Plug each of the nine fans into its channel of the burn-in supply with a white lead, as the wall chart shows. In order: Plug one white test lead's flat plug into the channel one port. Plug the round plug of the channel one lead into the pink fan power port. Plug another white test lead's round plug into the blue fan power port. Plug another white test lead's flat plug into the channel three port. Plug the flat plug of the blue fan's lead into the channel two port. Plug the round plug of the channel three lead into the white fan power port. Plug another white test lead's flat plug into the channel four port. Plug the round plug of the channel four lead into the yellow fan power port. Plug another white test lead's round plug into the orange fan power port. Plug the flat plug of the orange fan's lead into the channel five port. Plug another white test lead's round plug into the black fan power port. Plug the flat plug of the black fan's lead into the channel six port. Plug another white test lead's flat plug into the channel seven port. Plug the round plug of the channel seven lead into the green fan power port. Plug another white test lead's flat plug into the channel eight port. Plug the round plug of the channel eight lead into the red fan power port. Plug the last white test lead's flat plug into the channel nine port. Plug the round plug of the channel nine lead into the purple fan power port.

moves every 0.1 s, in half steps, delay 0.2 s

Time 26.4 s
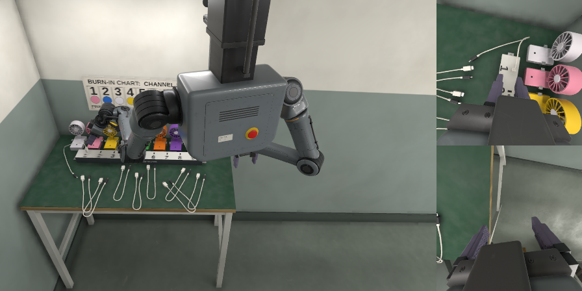C540 R552772544500600500594500534094e609714488 L353757558448585500499500600028e424713492

L476516457493524482500
L478518459493522482500
L479520461495522484500
L481522461495524484500
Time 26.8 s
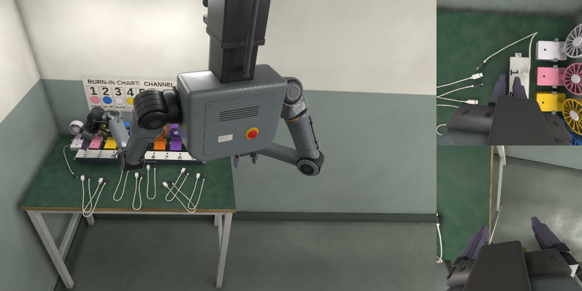C540 R552772543500600500594500534094e609714488 L348761549458591503515504599019e424716485

L481522463493524482500
L481524463493522482500
L483524465493522484500
L487526466493522484500
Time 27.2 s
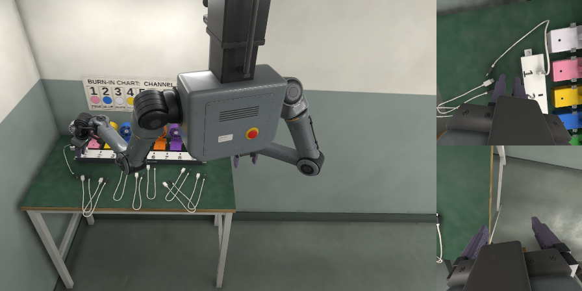C540 R552772543500600500594500534094e609714488 L343766541471596505533505594019e425717483

L487530468493522482500
L485532471493524482500
L487534472493524484500
L491536476493522484500
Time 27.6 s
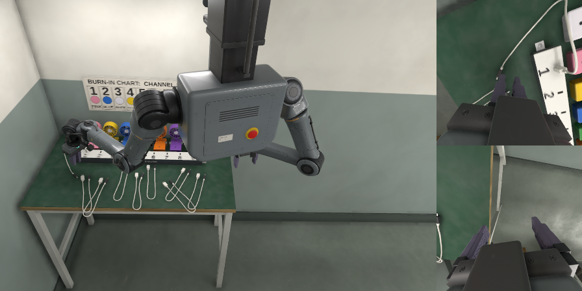C540 R552772543500600500594500534094e609714488 L340771534483598504547505588019e422715484

L495534482495518486500
L496524490498512490500
L500514496
hold
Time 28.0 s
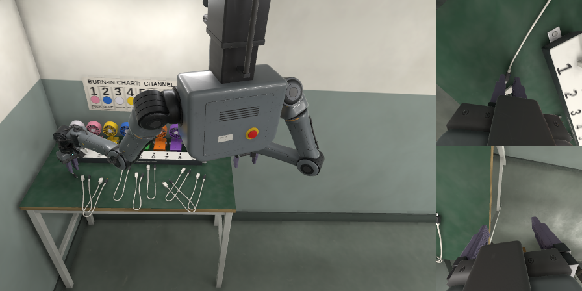C540 R552772543500600500594500534094e609714488 L338779528497600501562502578019e417712486

hold
hold
L498512500500502500500
L498526500498504500500
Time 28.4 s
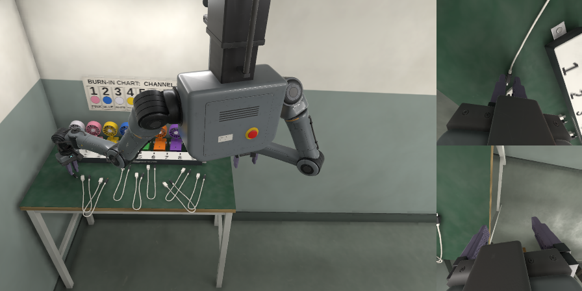C540 R552772544500600500594500534094e609714488 L338781527500600500565500576019e416711487

L498528500498504500500
L498524500
L498514500500502500500
hold
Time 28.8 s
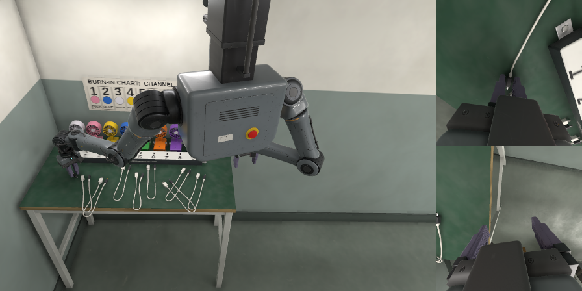C540 R552772544500600500594500534094e609714488 L338786527500600499567501574019e415710488

hold
L502500500500500500481
hold
hold
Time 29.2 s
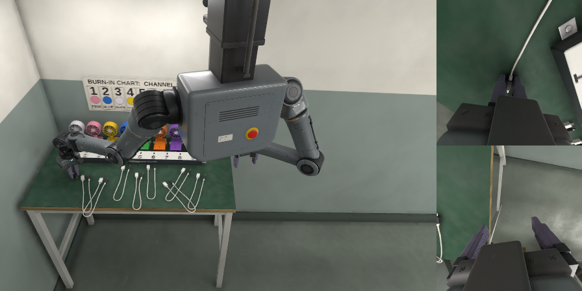C540 R552772544500600500594500534094e609714488 L337787527500600499568501574019e414710488

hold
hold
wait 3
L498496498500508500500
L496490498500516500500
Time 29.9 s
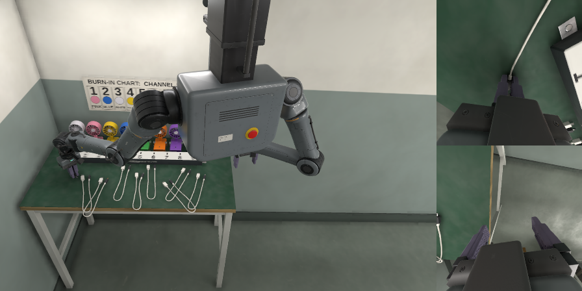C540 R552772544500600500594500534094e609714488 L337787527500600499568501574011e415710488

L494486496500524500500
L494486496500532500500
L498490496500536500500
L500496496500536500500
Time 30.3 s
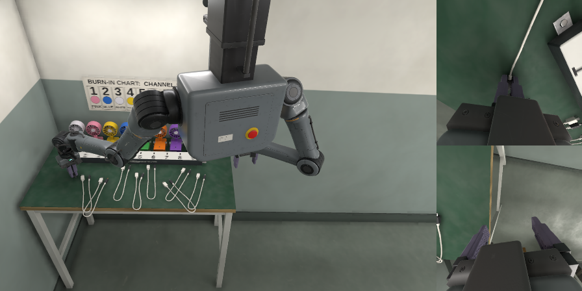C540 R552772544500600500594500534094e609714488 L337786527500600499576501565011e414710487

L500498496502534498500
L500498496502534498500
L498498496500536500500
L500500496500536500500
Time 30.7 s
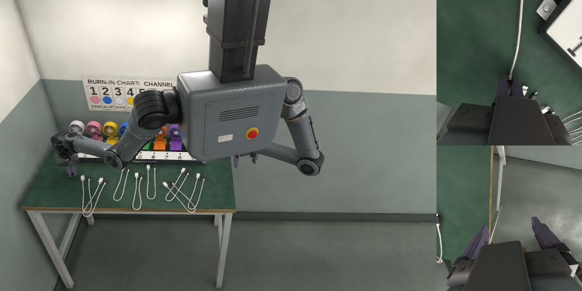C540 R552772544500600500594500534094e609714488 L336784526500600500591500542011e414711484

L500500494500534500500
L500500494500534500500
L500498496500536500500
L498498498500536500500
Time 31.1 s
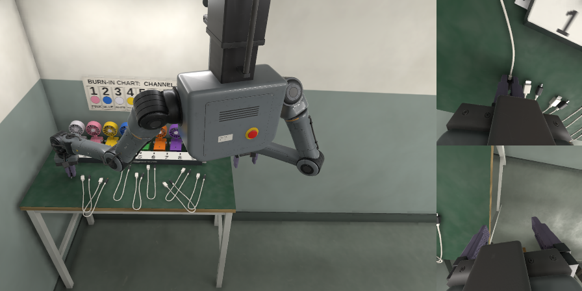C540 R552772544500600500594500534094e609714488 L336784525500600499599500516011e414712482

L498500498500534500500
L500502498500534500500
L500502496500536500500
L500500496502536500500
